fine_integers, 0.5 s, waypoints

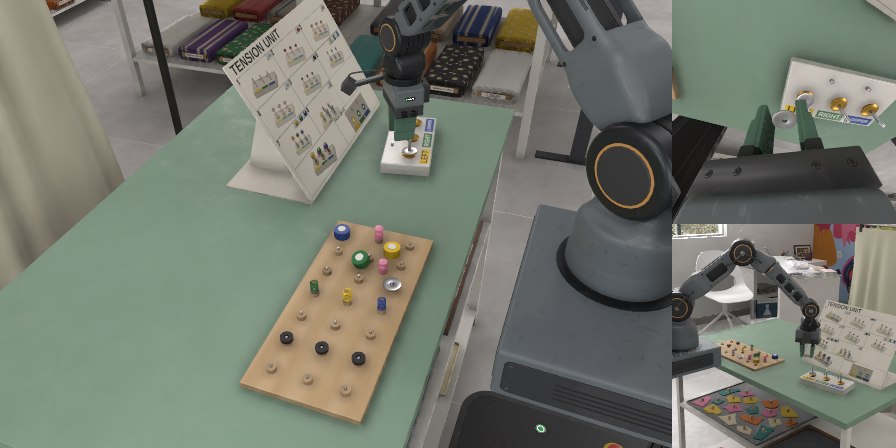R 461 -300 110, 0 1 -100, 56 -83 -1, 29. Base. Camera 153 664 701, 33 -70 -63, -92 -40 -4
46147,-30015,11040,-29905,-9242,-47,2894,0,0,0

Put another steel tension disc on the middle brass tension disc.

47327,-39642,9736,-31049,-4262,10,2324,7,0,1
